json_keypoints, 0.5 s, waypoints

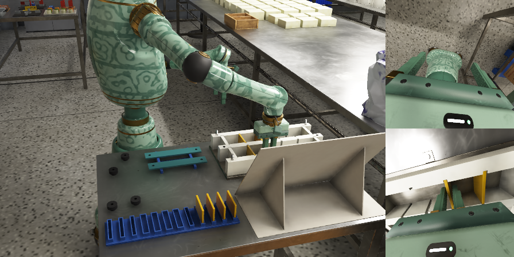R 423 -537 850, 0 0 -100, -100 0 0, 15. L 412 13 836, 0 0 -100, 0 -100 0, 110. Base. Camera -110 -1563 1545, 21 86 -47, 97 -24 1
{"right": {"points": [422.5, -536.1, 970.0, 440.3, -536.6, 850.1, 405.4, -536.6, 850.0]}, "left": {"points": [411.7, 12.9, 955.9, 411.6, -52.0, 835.9, 411.4, 78.0, 836.0]}, "base": [0.0, 0.0, 0.000]}

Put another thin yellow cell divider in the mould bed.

{"right": {"points": [409.9, -540.9, 1025.9, 428.2, -542.1, 906.0, 393.3, -542.2, 905.8]}, "left": {"points": [411.2, 12.5, 956.4, 411.3, -52.3, 836.4, 411.3, 77.7, 836.5]}, "base": [-0.3, 0.1, 0.000]}
